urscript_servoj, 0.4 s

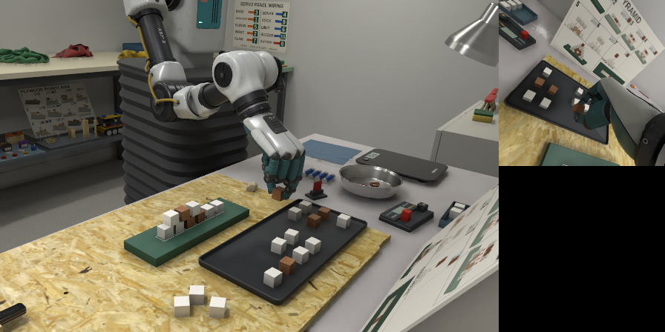R joints 36 6 86 8 -81 -4, 616 -264 99, 1 -1 -100, 100 7 1, 6, tips 15 31 124, 15 61 126, 7 44 66, -10 40 58, -21 41 53. Torso joints 297. Base. Camera 1059 -803 399, -65 67 -35, 70 71 6
servoj([0.6269, 0.1053, 1.5074, 0.1448, -1.4105, -0.0767])
rq_move(238)
set_thumb([0.015, 0.031, 0.124])
set_index([0.015, 0.061, 0.126])
set_middle([0.007, 0.044, 0.066])
set_ring([-0.010, 0.040, 0.058])
set_little([-0.021, 0.041, 0.053])
set_torso([0.297])
set_base([0.000, 0.000, 0.0000])

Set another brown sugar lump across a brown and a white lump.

servoj([0.4101, 0.4237, 1.8071, 0.4771, -1.4697, -0.0094])
rq_move(255)
set_thumb([0.016, 0.038, 0.122])
set_index([0.016, 0.055, 0.124])
set_middle([0.007, 0.044, 0.067])
set_ring([-0.010, 0.041, 0.061])
set_little([-0.021, 0.041, 0.054])
set_base([0.000, 0.000, -0.0002])
